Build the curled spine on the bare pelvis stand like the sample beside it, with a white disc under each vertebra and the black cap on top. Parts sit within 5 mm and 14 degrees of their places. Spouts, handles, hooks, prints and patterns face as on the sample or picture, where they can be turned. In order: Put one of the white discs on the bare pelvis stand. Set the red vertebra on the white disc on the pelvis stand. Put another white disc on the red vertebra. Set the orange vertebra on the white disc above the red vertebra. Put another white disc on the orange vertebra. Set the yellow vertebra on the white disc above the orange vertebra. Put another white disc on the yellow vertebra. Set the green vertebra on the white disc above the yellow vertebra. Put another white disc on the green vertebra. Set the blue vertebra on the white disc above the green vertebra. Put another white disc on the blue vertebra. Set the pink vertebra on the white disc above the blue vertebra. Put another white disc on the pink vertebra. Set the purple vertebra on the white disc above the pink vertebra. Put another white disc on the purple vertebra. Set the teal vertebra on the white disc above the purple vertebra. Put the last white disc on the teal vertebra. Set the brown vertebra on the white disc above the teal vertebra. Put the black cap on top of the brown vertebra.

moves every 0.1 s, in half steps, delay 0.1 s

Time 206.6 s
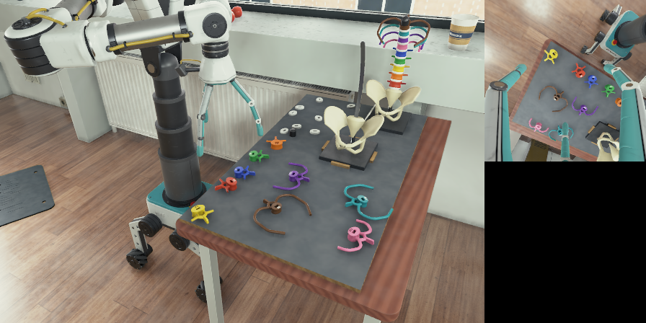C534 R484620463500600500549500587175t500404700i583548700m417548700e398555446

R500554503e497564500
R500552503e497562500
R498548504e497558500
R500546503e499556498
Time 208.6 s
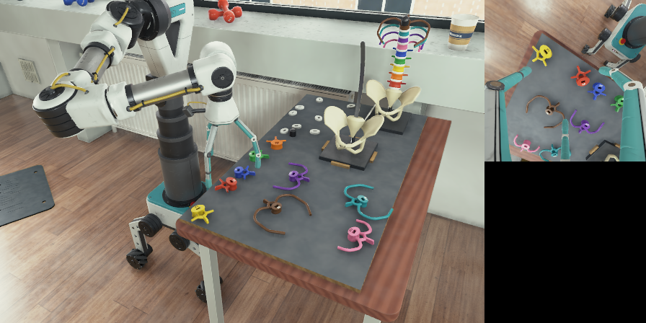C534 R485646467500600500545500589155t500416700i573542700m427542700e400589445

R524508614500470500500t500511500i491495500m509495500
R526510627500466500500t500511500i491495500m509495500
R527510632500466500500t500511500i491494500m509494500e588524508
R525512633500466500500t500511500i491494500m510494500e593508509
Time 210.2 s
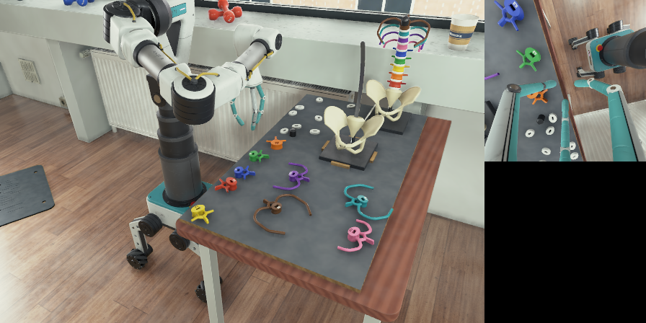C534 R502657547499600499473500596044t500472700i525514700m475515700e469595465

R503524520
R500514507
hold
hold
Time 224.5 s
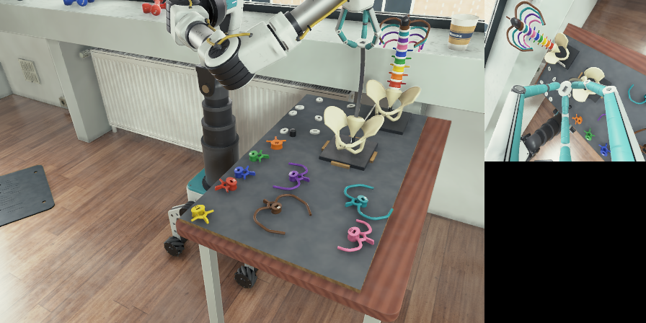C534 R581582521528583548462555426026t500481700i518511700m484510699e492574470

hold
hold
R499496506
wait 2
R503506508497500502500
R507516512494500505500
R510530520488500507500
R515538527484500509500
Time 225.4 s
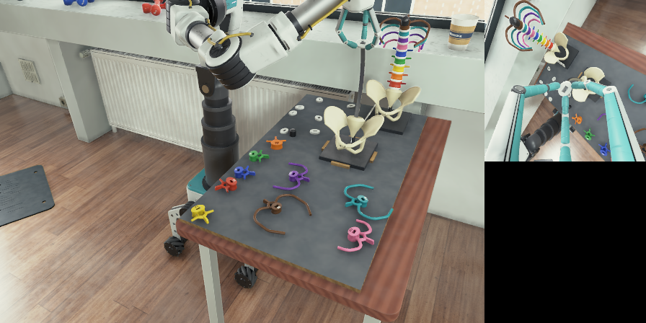C534 R582583521527584546462554425026t500481700i518511700m484510700e493574470

R515550534475500513500
R518558539470500517500
R521568542463500520500e553468528
R522574541459502522500e555456531
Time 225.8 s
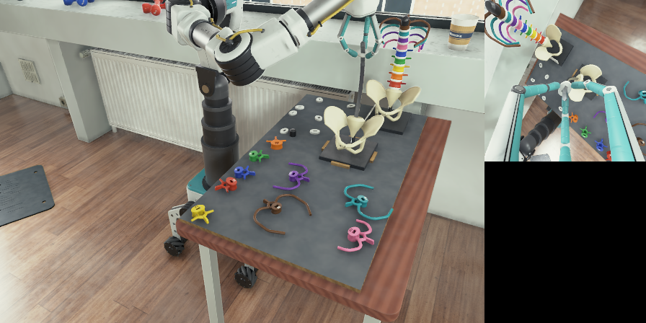C534 R585593526520592533458539418027t500481700i518511700m484509700e502571474

R521580539459500522500e551452532
R519584536463500520500e550458535
R515590531466500518500e549474536
R512592526467500516500
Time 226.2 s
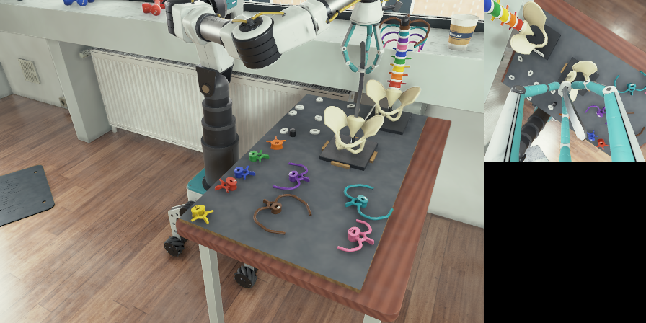C534 R587605530508599514454516412027t500481700i518511700m484509700e509565479

R508594521470500517500e550502541
R509592518470500517500e548494542
R505588514472500516500e545496541
R503582510472500513500e541504539
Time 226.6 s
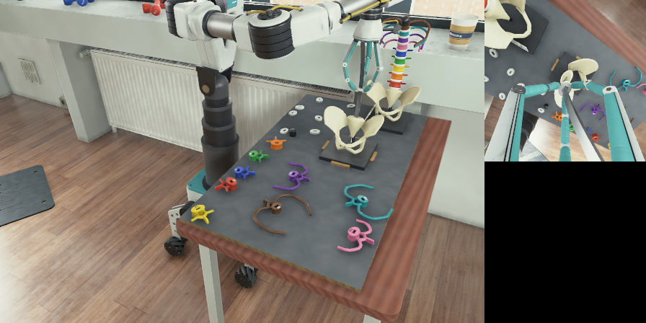C534 R588622533498600496454495411027t500481700i518511700m484509700e518563486

R501574504477500512500
R500566503480500510500
R498554501484500509500
R497542500486500508500
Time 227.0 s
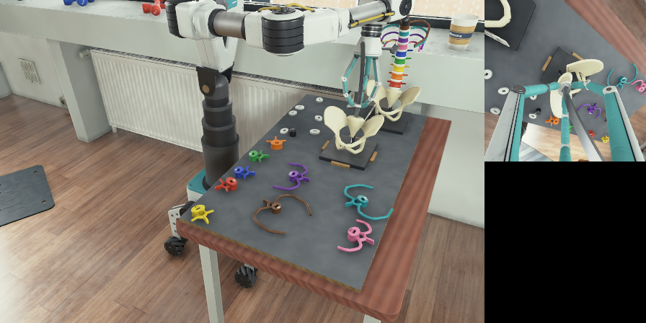C534 R588635532490598481455479413027t500481700i518511700m484509700e525565492

R498530501489500505500
R498520501492500503500e508496511
Re505492506
R498502501
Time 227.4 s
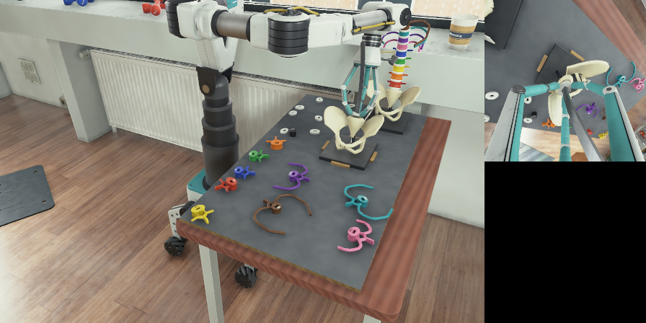C534 R588642532486596475456471415027t500481700i518511699m484509700e528566496

hold
hold
R500498503
hold
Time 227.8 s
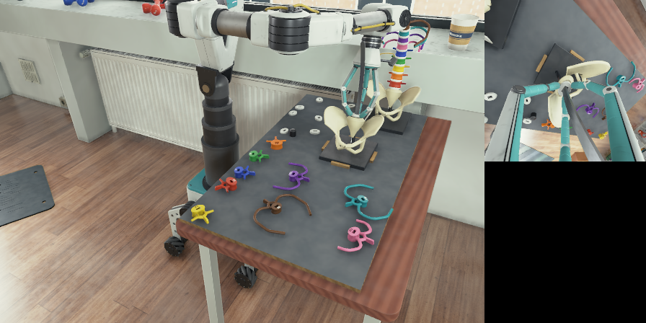C534 R588642532486596474456471415027t500481700i518511699m484509700e528565496

Rt500502499i498498499m502499499
R500500503t500499500i499500500m500499500
Ri501500500m499500500
Rt500499500i502501500m498501500
Rt500498500i502501500
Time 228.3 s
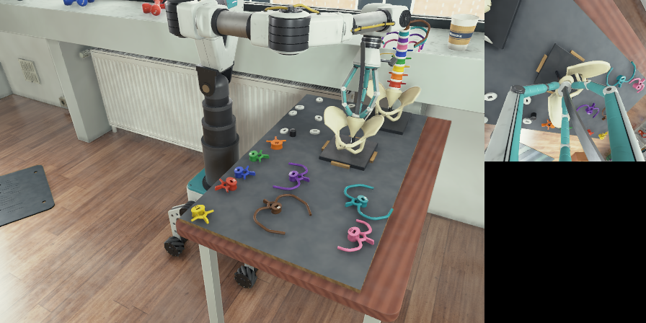C534 R588642532486596474456471415028t500479700i518511700m483510700e528565496

Rt500497500i503501500m498502500
Rt500492500i506503500m493504500
Rt500494500i505502500
hold
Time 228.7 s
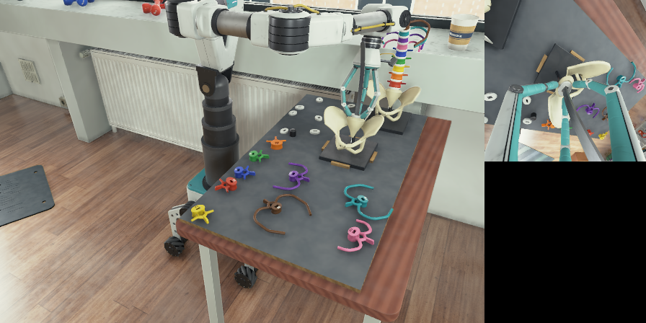C534 R588642532486596474456471415037t500475700i522513700m479512700e528565496

Rm499501500
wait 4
R498498501
hold
hold
R498498501
hold
hold
R499486506
R500472507
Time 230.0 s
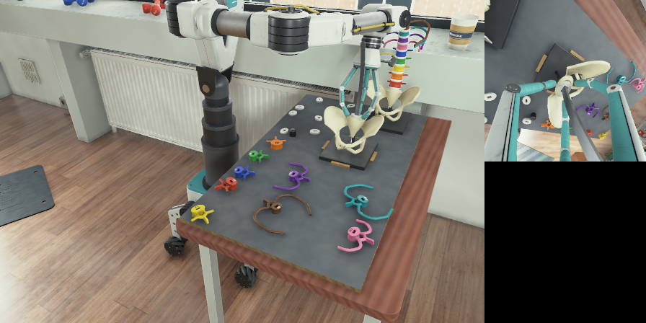C534 R588643531486596474456471415045t500471700i525514700m475515700e528565496

R494448509502494503500e498458501
R483426507505488506500e493440498
R469400498510478510500e478416487
R458384486515472514500e462402478
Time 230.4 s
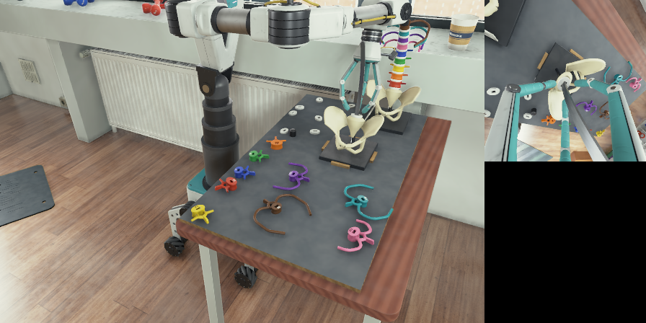C534 R587636532485596475459471414045t500471700i525514700m475515700e527560496

R454382467519464516500
R453392450521460515500
R453412435521458512500e426436453
R446430426520458507500
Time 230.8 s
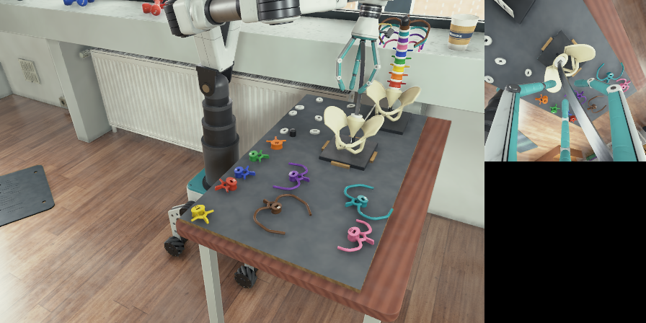C534 R580617528482597481478477405045t500471700i525514700m475515700e519545491

R430454422518456504500
R416478423517454503500
R402506423513454501500
R391522429512456499500
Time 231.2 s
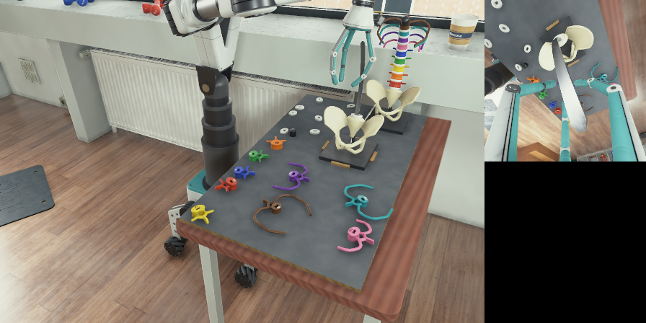C534 R569608515484598487504488401045t500471700i525514700m475515700e504540480

R382536437509458496500
R380548444508460497500
R380558451505462496500e357544451
R381562456502464496500e356542462
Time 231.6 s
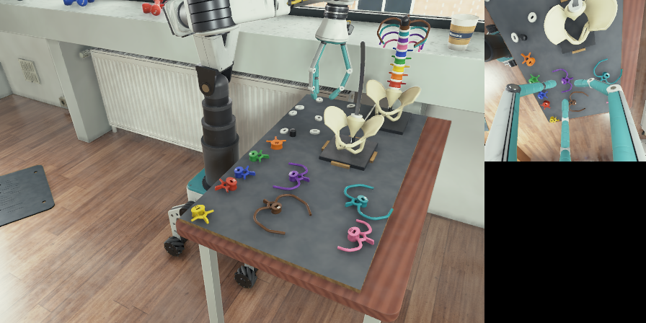C534 R550614503489599490529494405045t500471700i525514700m475515700e481546468

R383566459502464496500
R384568461502466496500
R384574463502466496500
R385576465499468496500
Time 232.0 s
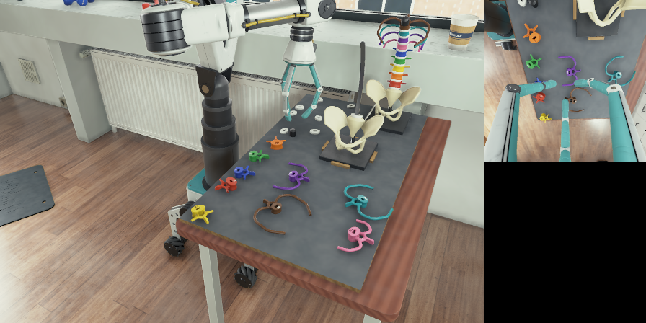C534 R531625495494599489549494413045t500471700i525514700m475515700e456553462

R386576467499468496500
R388578468498470494500
R389580467496470495500
R390582469496472495500
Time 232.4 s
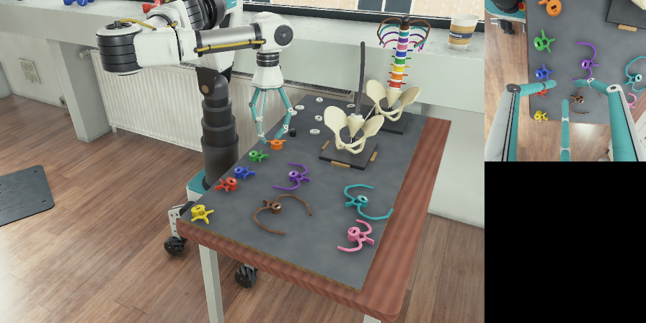C534 R512639489499599489564492424045t500471700i525514700m475515700e430563464

R398580473498474497500
R409576477498476497500
R428566483498480497500
R446556487497486500500
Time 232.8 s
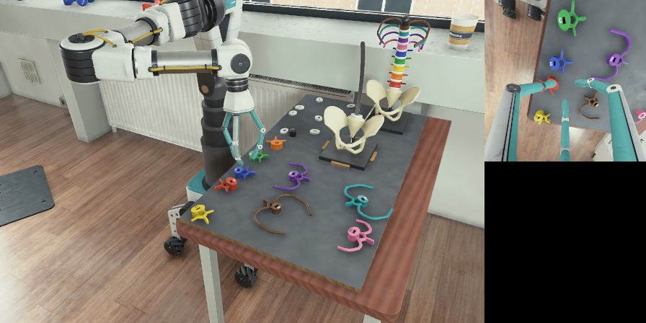C534 R493654483504599488576489436045t500471700i525514700m475515700e401571477

R465542493497492500500
R482530496
R493516500500498500500
hold
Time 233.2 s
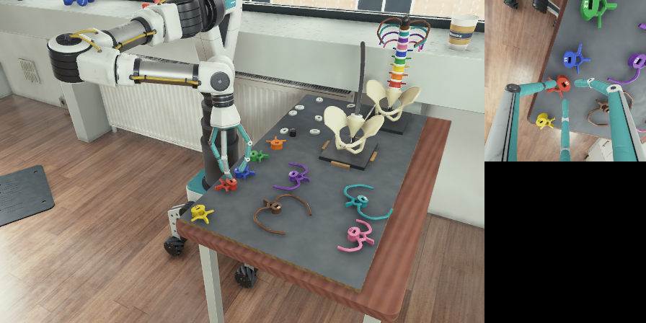C534 R487662481505599487579488441045t500471700i525514700m475515700e397571480

hold
hold
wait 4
R502498503
hold
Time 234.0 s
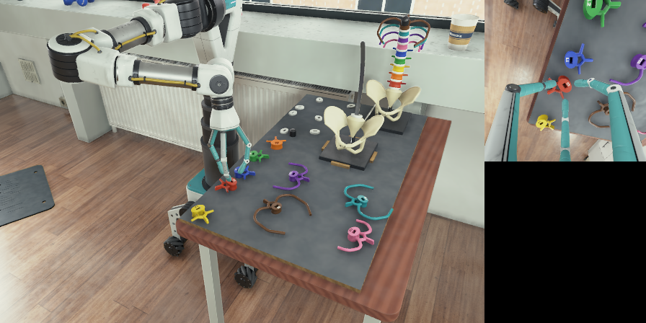C534 R487662481505599487580488441045t500471700i525514700m475515700e397571480

hold
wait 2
R498502501
R500508500499498498500
R499518498
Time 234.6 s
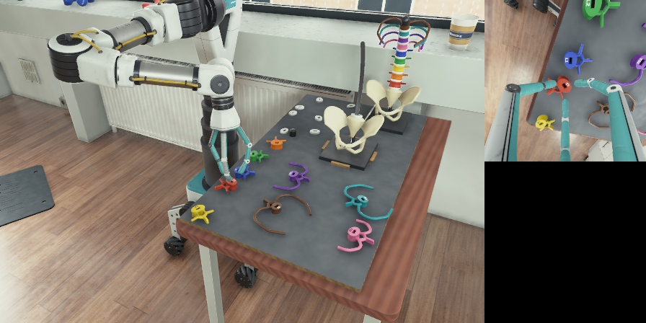C534 R487663481505599487580488441045t500471700i525514700m475515700e397571479

R500526497500496500500
R500528500500498500500
R501526502
R500518503
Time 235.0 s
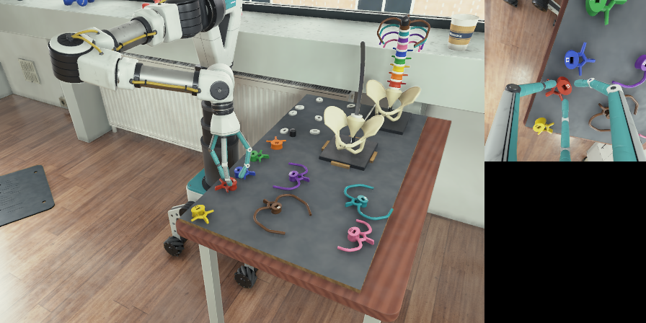C534 R487667481506599487581488442045t500471700i525514700m475515700e398571479

R500512503
hold
hold
hold
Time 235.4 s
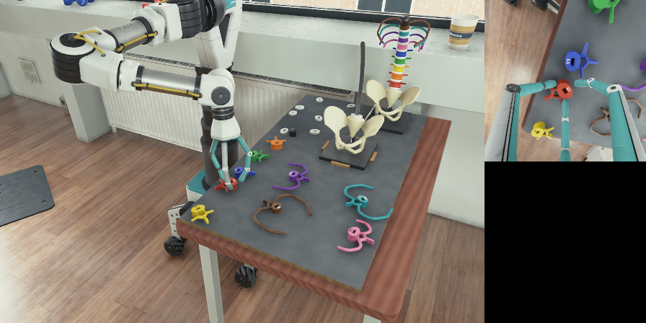C534 R487670481506599487581488442045t500471700i525514700m475515700e399571478

Rt500503500i497499500m503498500
Rt500505500i495497500m504497500
Rt500505500m504497500
Rt500505500i495497500m505498500
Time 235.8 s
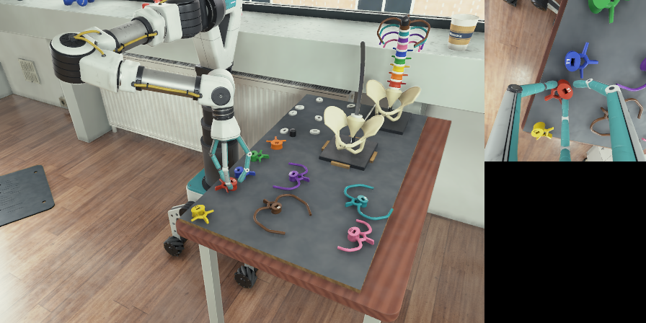C534 R487670481506599487581488442037t500475700i521512700m478513700e399571478

Rt500506500i495497500m505497500
Rt500501500i495497500m501500500
Rt500504498i494497498m505496498
Rt500508497i490494496m511493496
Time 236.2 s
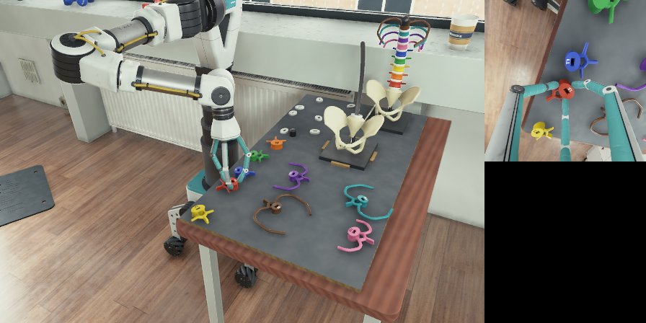C534 R487670481506599487581488442033t500477700i519511700m479512700e399571478

Rt500509497
Rt500508498
hold
Rm511494497
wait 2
R500488503
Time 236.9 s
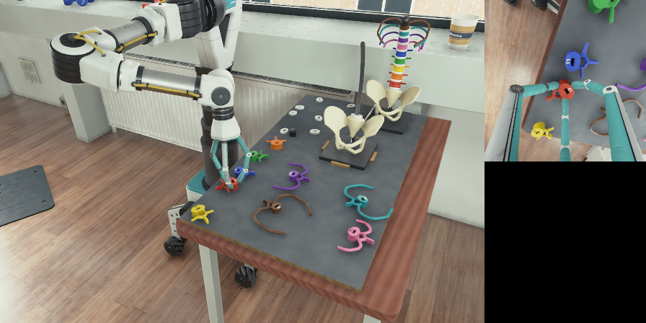C534 R487670481506599487581488442031t500479699i518511700m480511700e399571478

R500474503
R506450505502506499500e485504511
R515432507503512498500e492504506
R528422512508522497500e508504497
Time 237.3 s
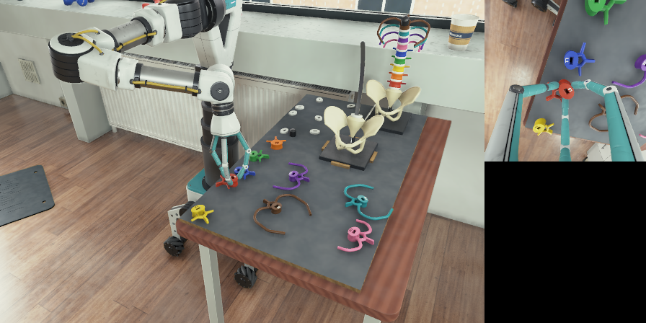C534 R488665481506599488580488441031t500479699i518510700m480511700e398571479

R541420515510530497500e523500483
R550422518512538496500
R557424520514544495500
R560428521515546497500
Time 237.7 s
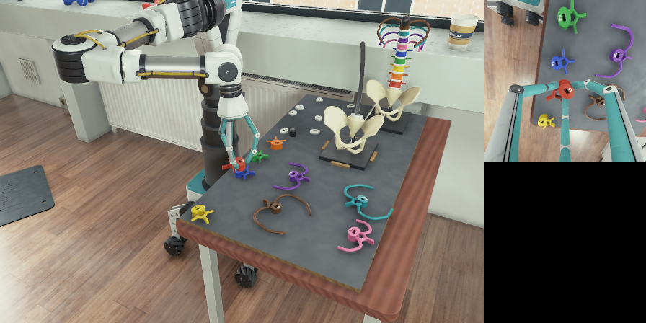C534 R495652483506599492567490427031t500479699i518510700m480511700e402571477

R558430522515546497500
R558432522516546498500i490494496m511495496
R558434522516546498500
R558436522516546498500
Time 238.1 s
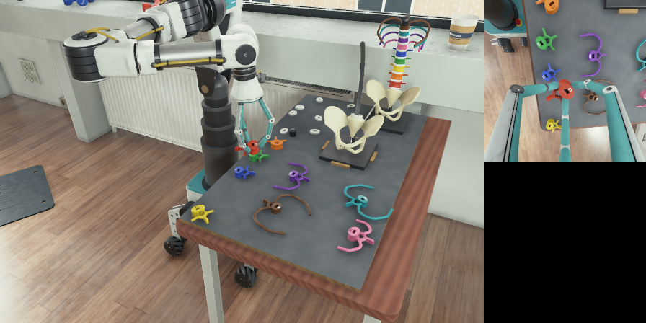C534 R504641487507600500545496411031t500479699i519510699m481512699e411568471

R560436521516546498500
R560436521516546501500
R558436522517546503500
R558438522517546503500
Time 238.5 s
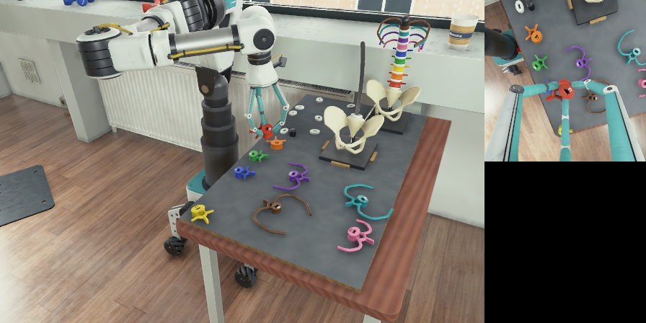C534 R515630490508599507519505402031t500479699i519510699m481512699e421565467

R558438522517546503500
R557438520515546504500e551474488
R558438522516546505500e552474489
R560438521516546505500i489495497e550474493
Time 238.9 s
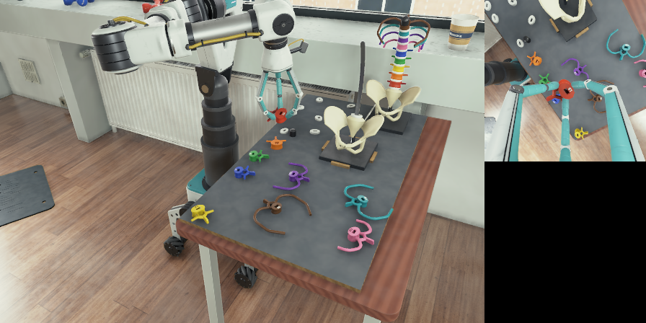C534 R525620494509599515492515402031t500479699i519510699m481512699e432561464

R558440522516546505500e551476495
R560440521516546508500
R558438522516546508500
R558440522517546510500
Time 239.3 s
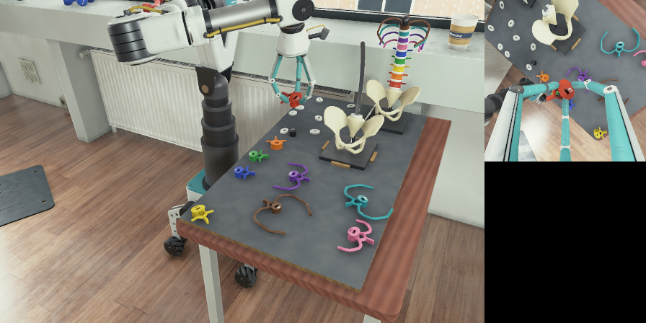C534 R535610498509597522465524409031t500479699i519511699m481512699e442556463

R558440522517544510500
R558440522517544510500
R558440522515544511500
R558440522517544513500
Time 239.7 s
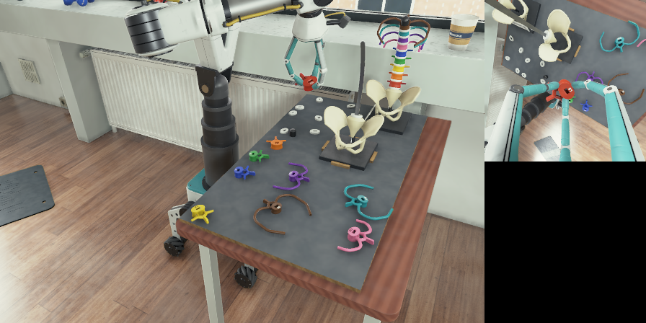C534 R545600501510595529441529425031t500479699i519511699m481512699e452552463

R558440522517544513500e548472507
R559442523518544514500e550468511
R559442523518544514500e551470512
R559442523516542515500
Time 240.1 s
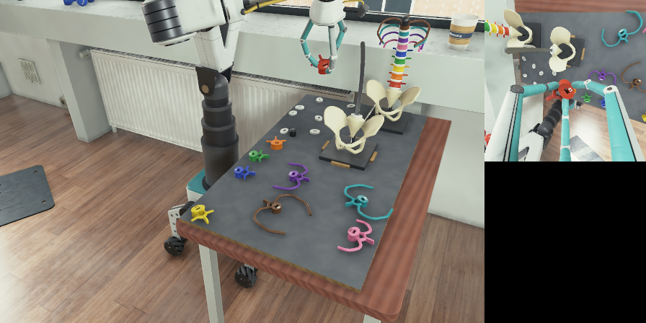C534 R555590505511593536422530446031t500479699i519511699m481512699e462547464

R559444523516542515500
R559444523517542517500
R558444525517542517500
R558448525517540517500
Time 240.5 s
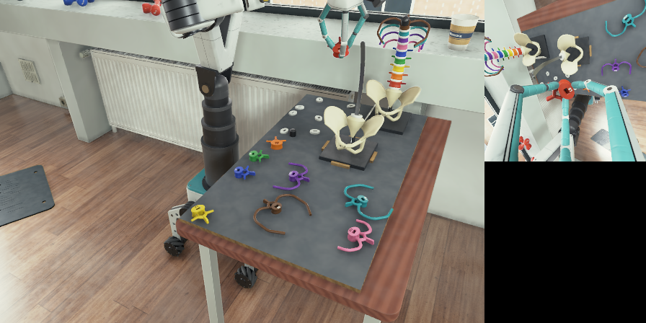C534 R566581509512590542408526470031t500479699i519511699m481512699e472542467

R555454524516538518500
R549462523513532515500
R541472522512528513500
R534488522509520508500
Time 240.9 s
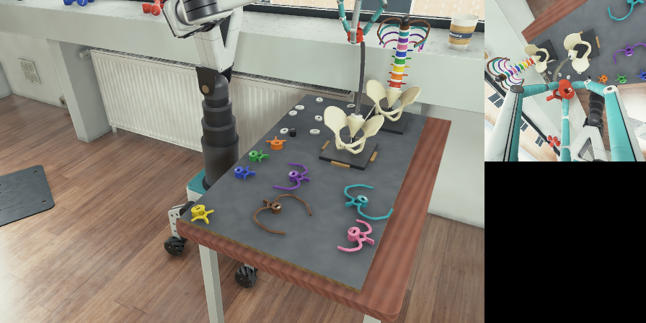C534 R575573513512587548402518493031t500479699i519511699m481512699e481538470

R526504525508514507500
R519514523
R511516519501504502500
R505510514
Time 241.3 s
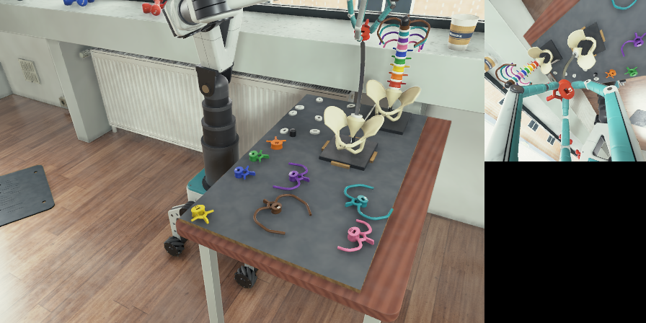C534 R580574516513585551401514501031t500479699i519511699m481512699e485538472

R500504507
hold
hold
hold
Rt500506498i488495496m510494497
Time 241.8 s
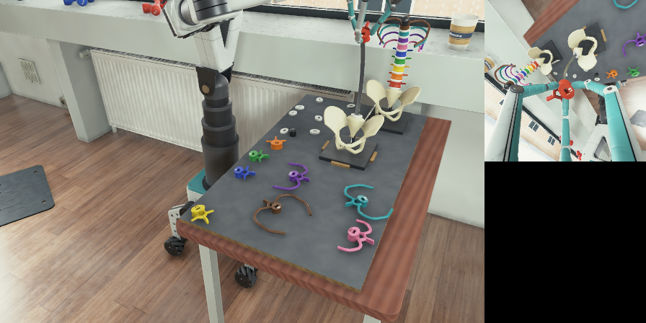C534 R580575517513585550401514502031t500479699i519511699m481512699e486539471

hold
hold
R498498504
hold
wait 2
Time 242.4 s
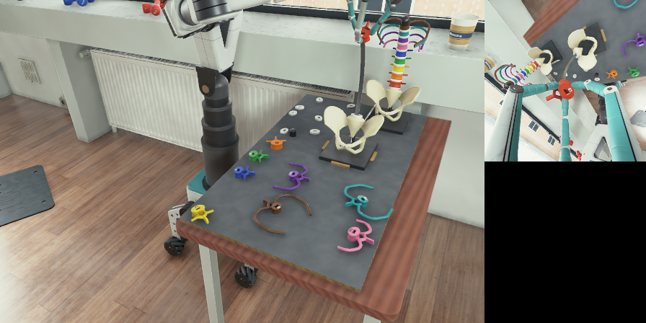C534 R580575517513585550401514502031t500479699i518511699m480511699e486539471

R499498506
R500500507t500507499i489495497m511496497
R501502512497500500500
R501506512
R503508510
R503508510
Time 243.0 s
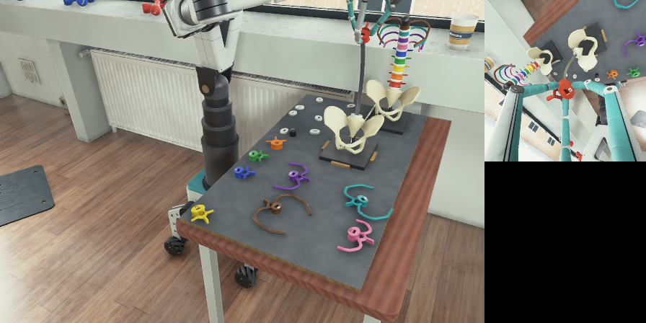C534 R581576518513586550401514502031t500479699i518511699m480512699e486539472

R503508510
R503508510
R503510510
R503510510
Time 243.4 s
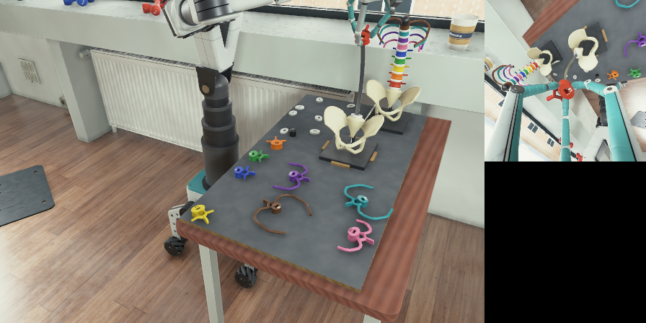C534 R581578519513586549401514502031t500479699i518511699m480512699e486539472

R503508508e499504498
Re500500500
hold
hold
